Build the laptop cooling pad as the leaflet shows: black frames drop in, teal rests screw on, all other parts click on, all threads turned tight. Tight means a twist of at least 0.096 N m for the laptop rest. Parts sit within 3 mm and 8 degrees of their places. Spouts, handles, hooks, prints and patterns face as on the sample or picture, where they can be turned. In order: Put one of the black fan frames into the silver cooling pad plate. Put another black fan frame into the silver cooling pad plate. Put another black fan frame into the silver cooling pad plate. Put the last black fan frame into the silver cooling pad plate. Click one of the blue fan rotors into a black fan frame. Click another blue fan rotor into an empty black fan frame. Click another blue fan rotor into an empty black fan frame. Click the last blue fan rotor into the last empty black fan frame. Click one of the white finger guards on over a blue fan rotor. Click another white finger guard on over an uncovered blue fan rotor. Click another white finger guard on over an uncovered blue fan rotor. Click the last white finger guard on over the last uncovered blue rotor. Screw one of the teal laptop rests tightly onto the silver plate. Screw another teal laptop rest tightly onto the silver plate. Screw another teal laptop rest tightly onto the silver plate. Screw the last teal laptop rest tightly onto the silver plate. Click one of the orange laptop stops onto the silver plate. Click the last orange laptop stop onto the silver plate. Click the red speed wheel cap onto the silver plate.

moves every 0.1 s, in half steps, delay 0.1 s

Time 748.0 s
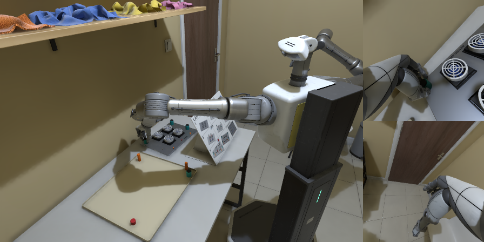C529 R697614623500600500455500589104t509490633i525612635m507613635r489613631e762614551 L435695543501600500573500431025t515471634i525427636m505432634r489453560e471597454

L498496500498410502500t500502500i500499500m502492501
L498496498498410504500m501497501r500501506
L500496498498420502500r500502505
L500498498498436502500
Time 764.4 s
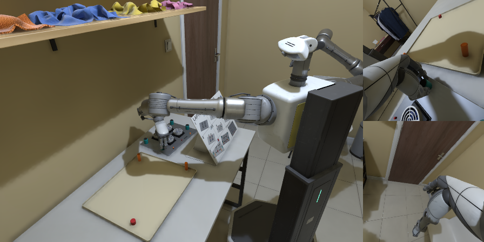C529 R697614623500600500455500589104t509490633i525612635m507613635r489613631e762615551 L462695523500600501468499595019t515468634i526434635m507433635r489453560e471605476

L502502496498608502500t500482495e502470498
L502502496500610502500t500483495i498506498
L502502496498610500500t500483495
L502502494498608500500t500483495
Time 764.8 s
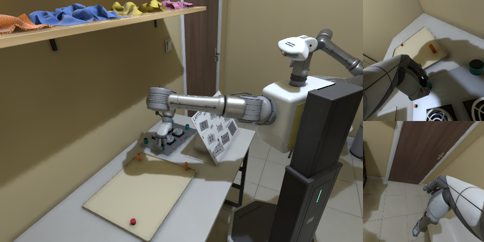C529 R697614623500600500455500589104t509490633i525612635m507613635r489613631e762615551 L462694523500600501547500588019t515468634i526434635m507433635r489453560e472598475

L502504494500608500500t500483495e500470446
L502504494500606500500t500483495
L502502494500590500500t500483495
L500502492500570500500t500483495m500507497
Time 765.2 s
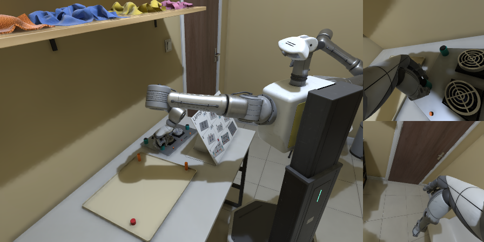C529 R697614623500600500455500589104t509490633i525612635m507613635r489613631e762614551 L463695523500600500596500527019t516468634i525433635m507433635r489453560e472592463

L500502494500540500500t500483495
L500502494500514500500t500483495
Lt500483495
Lt500483495
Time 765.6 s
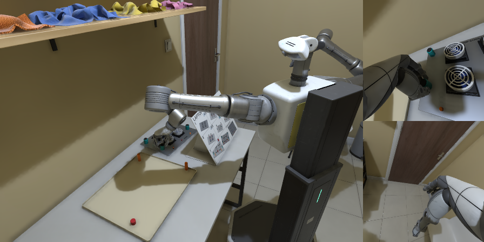C529 R697614623500600500455500589104t509490633i525612635m507613635r489613631e762614551 L463695523500600500600500494019t516468634i525433635m507432635r489453560e472590456

Lt500487497i499506499m500506498
Lt500496499i500502499m500502499
Lt500501500i500499500m500499500
L500500494
L500498494500494500500t500501500m500499500
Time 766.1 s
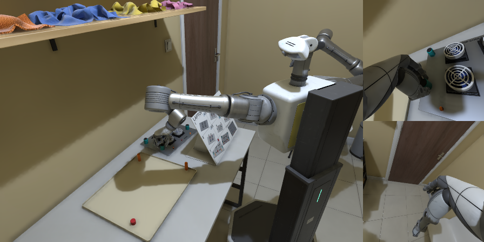C529 R697614623500600500455500589104t509490633i525612635m507613635r489613631e762614551 L463695523500600500600500494021t515469634i526432635m507431635r489453560e472590455

L500496494500468500500t500501500i500499500m500499500
L500496498500438500500t500503500i500497500m500497500e496510554
L500498500500414500500t499504500i500496500m500496500
L500500500498400500500t500503500
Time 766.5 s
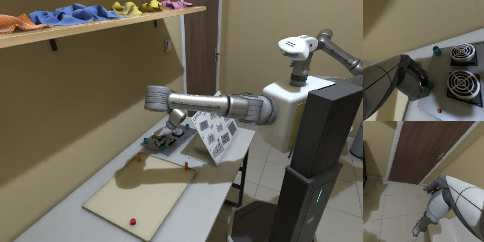C529 R697614623500600500455500589104t509490633i525612635m507613635r489613631e762614551 L463694522500600501598500518025t515471634i526430635m507430635r489453560e472591460

L500500500498394500500t500501500m500497500r500501502
L500498500500394500500i500499500r500502506e502528560
L500498498500392500500i500499500r500503507
L500498498500392500500r500502507
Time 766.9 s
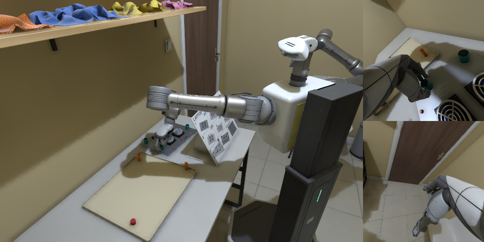C529 R697614623500600500455500589104t509490633i525612635m507613635r489613631e762615551 L463694523500600500558500582031t515473634i526427635m507426635r489454563e472596473

L500500498500394500500i500499500r500501505
L500500500500394498500
L500498500500394498500r500500502
L500498498500394500500
